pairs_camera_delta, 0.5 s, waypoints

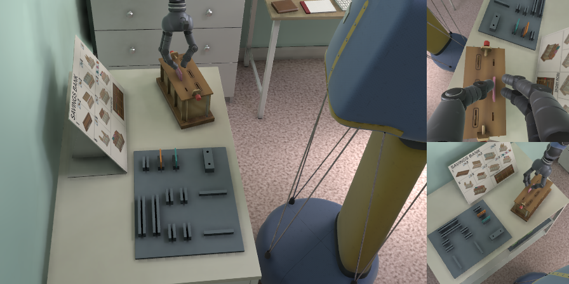R -123 -280 1787, 0 93 38, -93 14 -34, 14, tips 0 -19 176, 15 17 178, -15 17 178. Camera 2110, 6 -69 -73

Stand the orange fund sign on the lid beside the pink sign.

position x=-9 y=+65 z=-76 rotation rx=-7.9 ry=+0.7 rz=+8.4 grip=+1 thumb thumb_x=+0 thumb_y=+0 thumb_z=+0 index index_x=+0 index_y=+0 index_z=+0 middle middle_x=+0 middle_y=+0 middle_z=+0
